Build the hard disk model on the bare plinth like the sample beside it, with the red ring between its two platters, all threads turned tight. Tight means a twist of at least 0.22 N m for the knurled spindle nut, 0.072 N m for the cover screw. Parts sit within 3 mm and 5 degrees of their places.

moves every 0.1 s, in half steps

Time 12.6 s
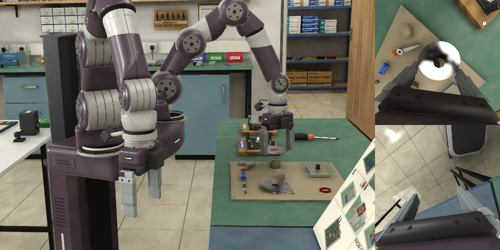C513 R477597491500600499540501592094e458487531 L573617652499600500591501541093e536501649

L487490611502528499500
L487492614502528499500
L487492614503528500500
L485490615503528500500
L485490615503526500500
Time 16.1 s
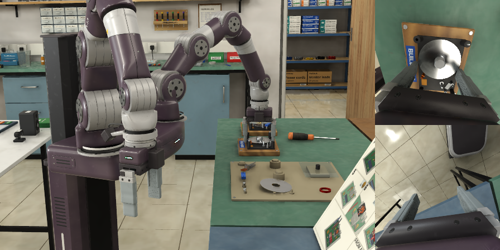C513 R477597491500600499540501592094e458487531 L567625708500600501599501483094e534511683

hold
hold
hold
L499480498
L499460496500502500496
L504446478500510500500
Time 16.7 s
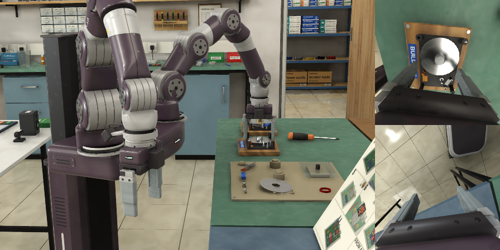C513 R477597491500600499540501592094e458487531 L567621707500600501599501483093e532508681

L511442456500518500496
L517456430498524501496
L523476408498526501496
L527492396498526501496
L527500396500524500496
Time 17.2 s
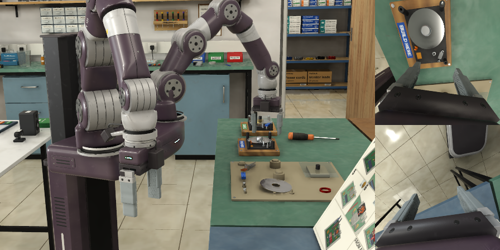C513 R477597491500600499540501592094e458487531 L572612688499600501593501463082e532501668

L528504393499526498496
L526504391497526500496
L526504391497526500496
L528504393497524500496
L528504393497524500496
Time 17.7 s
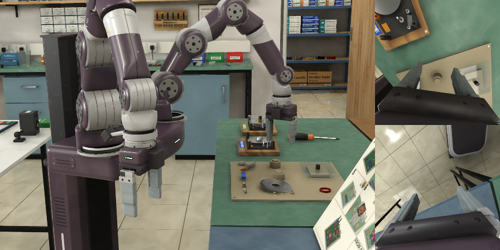C513 R477597491500600499540501592094e458487531 L580613660499600501582501443073e537501653

L526504394497526500496
L526504394497526500496
L528504393497524500496
L528504393497524500496
L526506394497526500496
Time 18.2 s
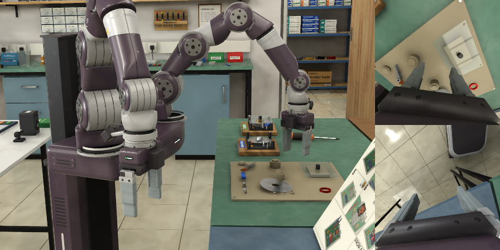C513 R477597491500600499540501592094e458487531 L588614632499600501567501425062e541505637

L528506393499526498496
L528504393499526498496
L528504393497526500496
L527504396497526500496
L524508402497526500496
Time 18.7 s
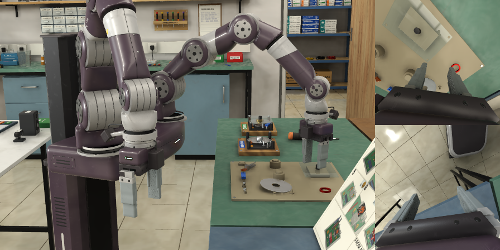C513 R477597491500600499540501592094e458487531 L595616604499600501547501412053e545514622

L521514415497524500496
L515524441499524498496
L509528467499524498497
L504518488
L500506497497506500500
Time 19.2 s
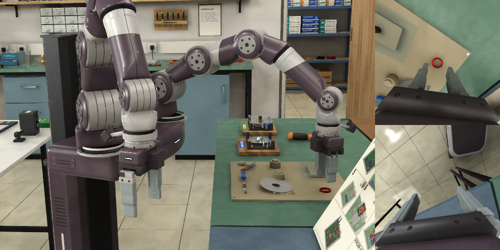C513 R477597491500600499540501592094e458487532 L599621591499600501528501404046e548524614

hold
hold
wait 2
L500498503
hold
hold
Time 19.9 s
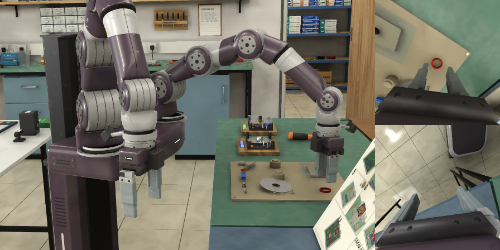C513 R477597491500600499540501592094e458487531 L599621591499600500528500404046e548524614

hold
L500514503
L499528506
L499536506
L500532503
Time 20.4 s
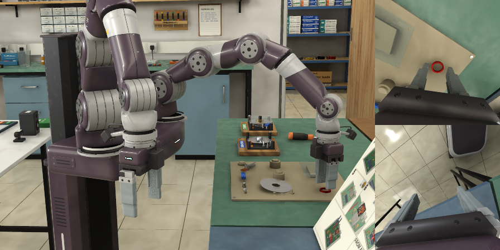C513 R477597491500600499540501592094e458487531 L599627591499600500528500404046e549527614

L500524503
L497514502
L498504501
L498500501
hold
hold
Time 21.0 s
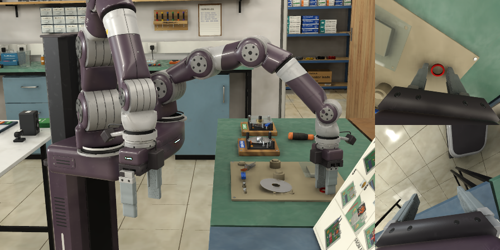C513 R477597491500600499540501592094e458487531 L599630591499600500528500404046e550529614

L498498501500500500496
hold
L498498501500500500496
hold
L500498503500500500496
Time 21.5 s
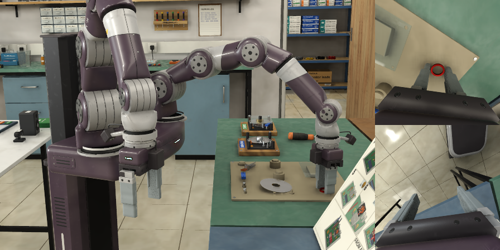C513 R477597491500600499540501592094e458487531 L599630591499600500528501404033e550529614

hold
L498498501500500500496
hold
hold
hold
L500486503500500500496
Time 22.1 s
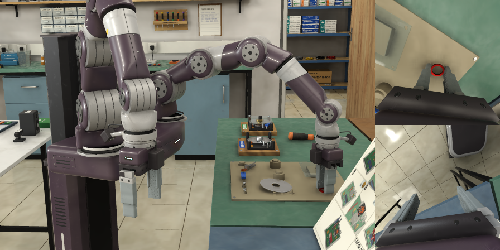C513 R477597491500600499540501592094e458487531 L599630591499600501528501404033e550529614

L500472503500498500500
L497456510500492500500
L492450523500484500500
L487450551500480500500
L481458577501478502500
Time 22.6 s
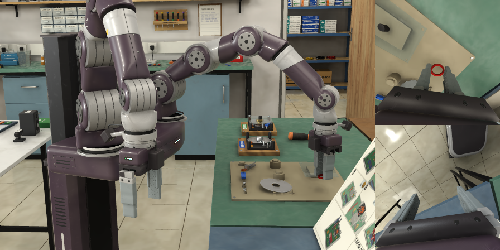C513 R477597491500600499540500592094e458487531 L598620597500600500537500407032e547520618

L476472595501476502500
L475486603501476502500
L472492607501476502500
L472494607503476500500
L472496607502476499500
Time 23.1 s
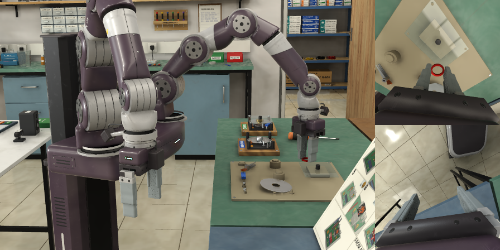C513 R477597491500600499540501592094e458487531 L591615623500600500556500417032e543509632

L471496608501476502500
Re500502500 L471496608501476502500e494478558
L472496607503476500500
L474496606503478500500
L474496606503478500500
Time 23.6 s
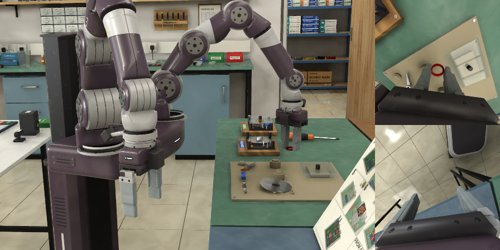C513 R477597491500600499540501592094e458487531 L585615648500600500572500430032e540503648

L472496607502476499500
L472496607502476499500
L471496608501476502500
L472496607501476502500
L472496607503476500500
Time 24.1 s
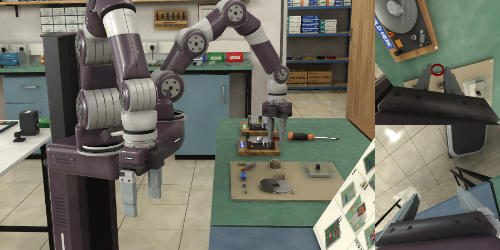C513 R477597491500600499540501592094e458487531 L577614678500600499586500449032e536502663

L472496607503476500500
L472494607503478500500
L471496605503478500500
L474502599503476500500
L476508585500476500500
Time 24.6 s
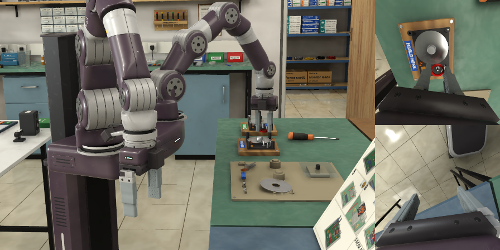C513 R477597491500600499540501592094e458487531 L570613706499600500595501469032e531505678

L485520559502476499500
L491526533503478500500
L496518512503486500500
L498506504
hold
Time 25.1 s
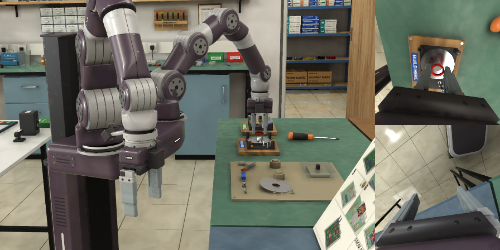C513 R477597491500600499540501592094e458487531 L568618714499600501599501484032e532509684

hold
L500506500
L500516500
L499520498
L497518500
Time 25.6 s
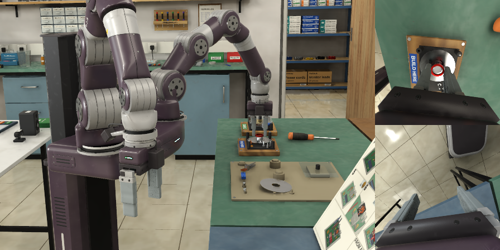C513 R477597491500600499540501592094e458487531 L568621714499600501599501484032e533511684

L497516500
L497516500
hold
L498502501
hold
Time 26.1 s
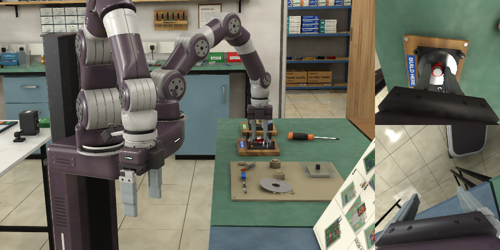C513 R477597491500600499540501592094e458487531 L568624714499600501599501484032e534513685

hold
L497500500500500500511
hold
L498498501
hold
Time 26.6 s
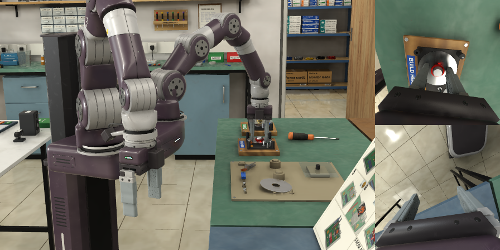C513 R477597491500600499540501592094e458487531 L568624714499600501599501484043e534513685

hold
hold
hold
L499498498
L498498497
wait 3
L497478500
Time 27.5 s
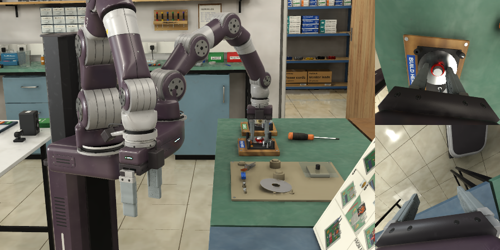C513 R477597491500600499540501592094e458487531 L568624714499600501599501484043e534513685

L498458494500504500524
L496444473500518500500
L493444449500532500527
L491460421500538500500
L491480399500540500503
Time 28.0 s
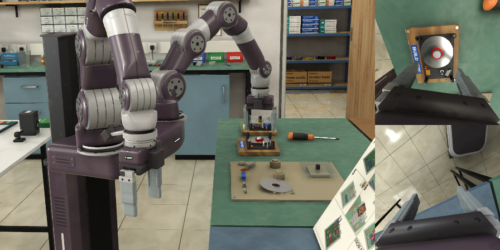C513 R477597491500600499540501592094e458487532 L567612704500600501594501465091e529503677

L490494388500540500500
L489502386500540500500
L489506386500540500500
L489506386498540501500
L489506386498540501500
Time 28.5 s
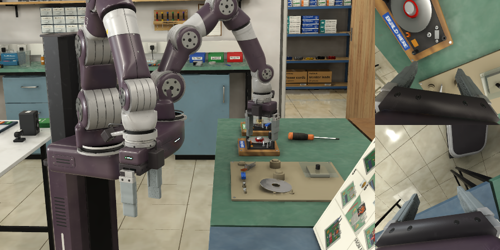C513 R477597491500600499540501592094e458487532 L565613675500600503575502433094e529496660

L490506385500540500500
L489504383500540500500
L487504384498540501500
L489506386498540501500
L489506386498540501500
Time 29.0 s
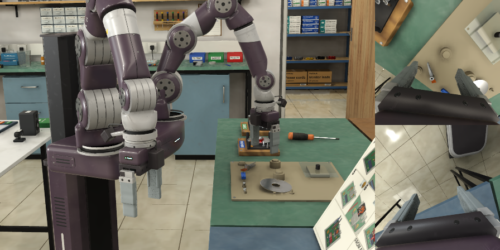C513 R477597491500600499540501592094e458487532 L563614644501600504545503411094e529495643

L487506387498540501500
L489506386498540501500
L489504386498540501500
L487506387500540503500
L489508393498540501500
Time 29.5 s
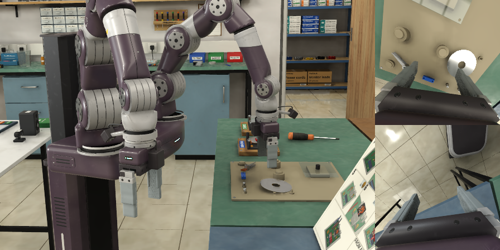C513 R477597491500600499540501592094e458487532 L560616615502600506510505401094e527497625

L490514405498540501500
L492522432498540501500
L494528463500538503500
L497520485498524501500
hold
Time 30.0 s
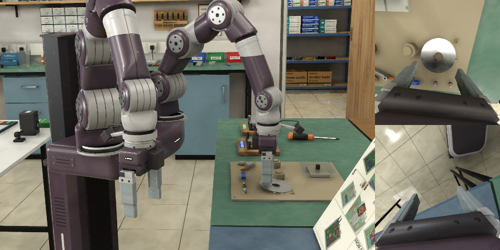C513 R477597491500600499540501592094e458487532 L559621600501600506479506402094e529503615

hold
L498500501500500500500
hold
hold
L500498503
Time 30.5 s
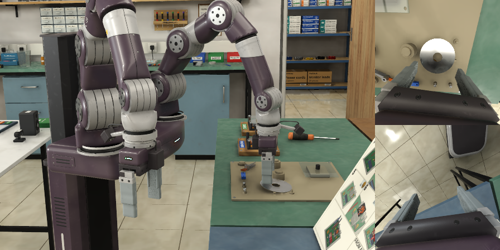C513 R477597491500600499540501592094e458487531 L559621599502600505478506403094e529503615

hold
L501498504
L499498506
hold
hold
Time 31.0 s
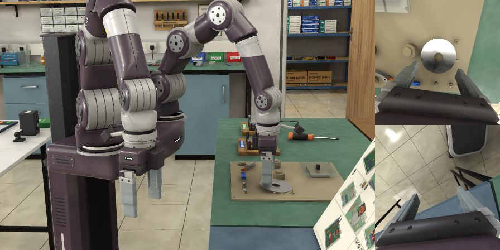C513 R477597491500600499540501592094e458487532 L559621600502600505478506403094e529503615

hold
L499500496503472500500
L500502490506444501500
L501502487506432501500
L500502486506432498500
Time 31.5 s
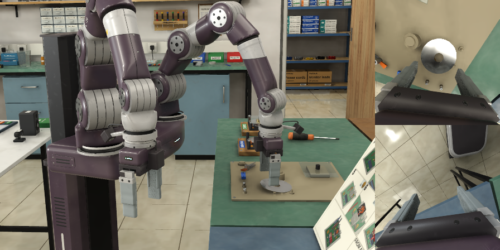C513 R477597491500600499540501592094e458487532 L559622598499600509511509401094e530504613

L500502486508432497500
L499506491509436499500
L499520498504460499500
L498536504
L497530507
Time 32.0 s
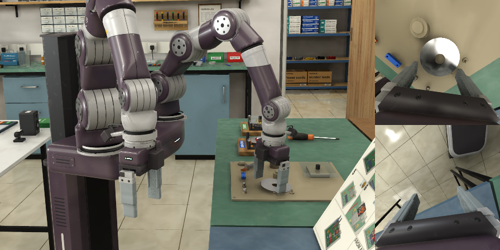C513 R477597491500600499540501592094e458487532 L559626596495599513551514415094e532509609

L499516506
L503504505
L507500507
L507500507
R500498503
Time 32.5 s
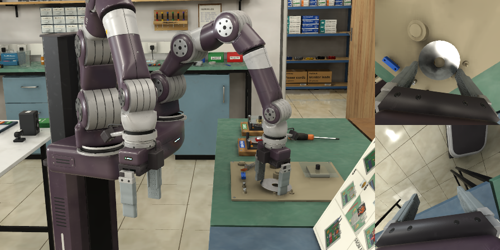C513 R477597491500600499540501592094e458487531 L560628597496599513551513415094e534511609

hold
hold
L500500503500498500496
hold
L500500503502500499496
hold
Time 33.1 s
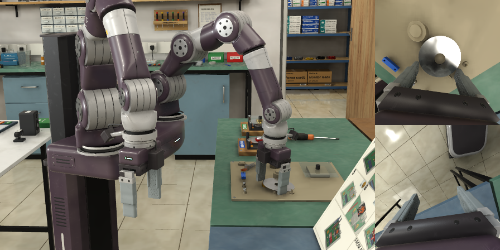C513 R477597491500600499540501592094e458487532 L561628597496599513551513415089e534511610

L498498504500500500496
hold
L498498501500500500496
hold
hold
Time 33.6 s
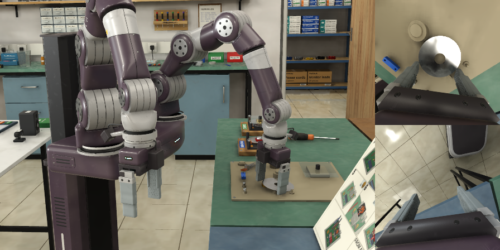C513 R477597491500600499540501592094e458487532 L560628597496599513551513415088e534511609

hold
hold
L500500500
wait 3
L500500503500500500510
hold
hold
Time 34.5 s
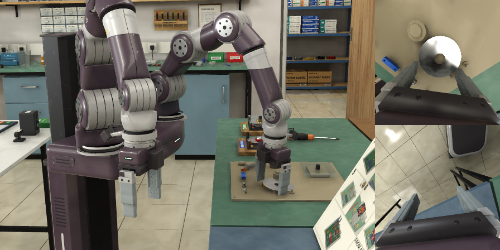C513 R477597491500600499540501592094e458487532 L561628597496599513551513415094e534511609

hold
hold
hold
L498486501
L499470498
L500462497
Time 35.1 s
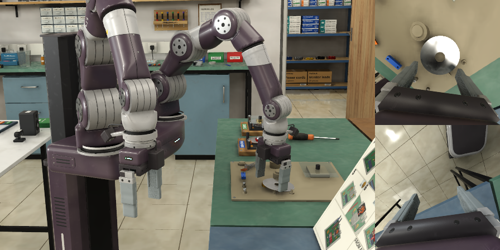C513 R477597491500600499540501592094e458487532 L561625596496599513551513415094e532509610

L500466497
L499478498
L500492500
hold
hold
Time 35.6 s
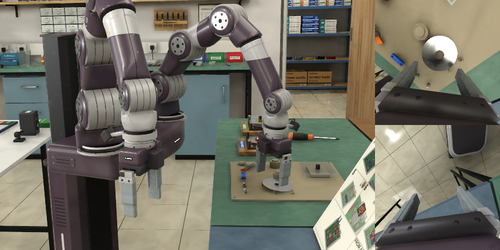C513 R477597491500600499540501592094e458487532 L561621596496599513551513415094e531506611

L498490501
L500480500
L501474502500502503500
L503474505499506506500
L512486514495512513500
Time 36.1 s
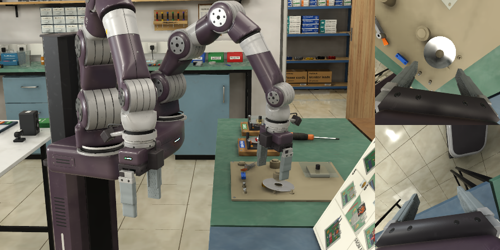C513 R477597491500600499540501592094e458487532 L562616596493599512548514413094e529504613

L519500521492520520500
L517514520489526522500
L509522513486526522500
L500522507486526522500
L497516502486524522500
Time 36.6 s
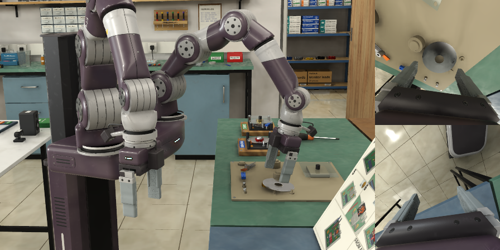C513 R477597491500600499540501592094e458487532 L565620599476597506526512404094e538510616

L496508501490514514500
hold
hold
hold
L490512502
